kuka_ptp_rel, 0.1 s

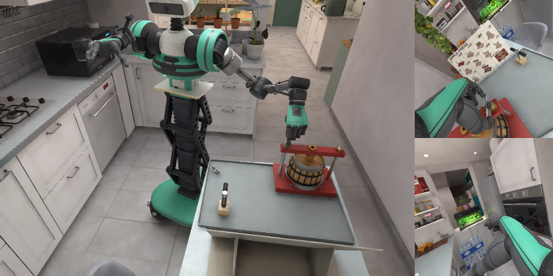R joints 84 39 -65 131 -157 82 -52, 468 16 516, 59 68 -43, 81 -49 32, 96, tips 15 -12 123, 21 106 124, 4 106 125, -13 107 122, -28 104 102. L joints -32 39 72 106 64 -84 -19, 230 646 231, 2 2 -100, -96 -29 -3, 31, tips 14 -15 124, 15 -78 125, 7 -43 72, -10 -40 61, -22 -40 55. Torso joints 455. Base. Camera 1086 733 826, -71 -37 -59, -46 89 0

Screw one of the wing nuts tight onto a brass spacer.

R: PTP_REL {A1 -0.02, A2 0.06, A3 0.02, A4 0.01, A5 0.01, A6 -0.04, A7 0.00}
L: PTP_REL {A1 0.05, A2 0.45, A3 0.38, A4 0.16, A5 0.17, A6 -0.59, A7 0.37}
L: GRIP(26.6)
L: SET_thumb({thumb_x 1.4, thumb_y -3.7, thumb_z 0.1})
